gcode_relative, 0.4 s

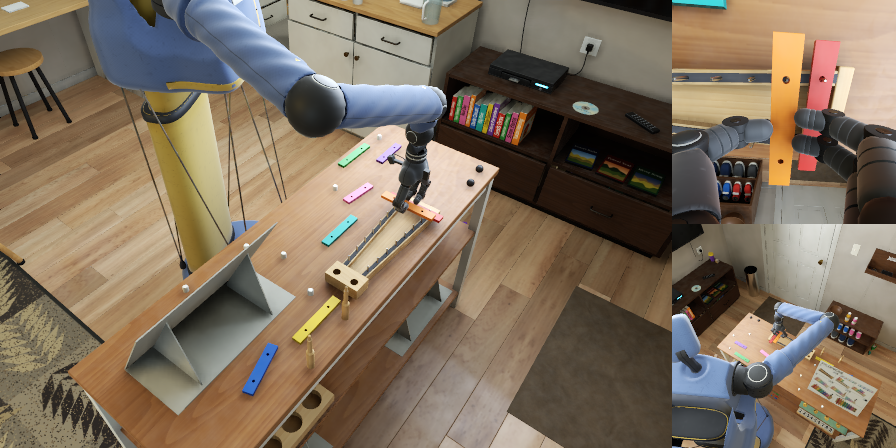R 711 -272 78, -1 -1 -100, 45 89 -1, 20, tips 0 -23 159, 15 20 160, -15 20 160. Base. Camera 701 -1465 1131, -13 71 -70, 98 18 1

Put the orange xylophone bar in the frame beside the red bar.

G91 G1 X1.6 Y-0.1 Z-1.1 A0.0 B0.0 C0.0 S5.5
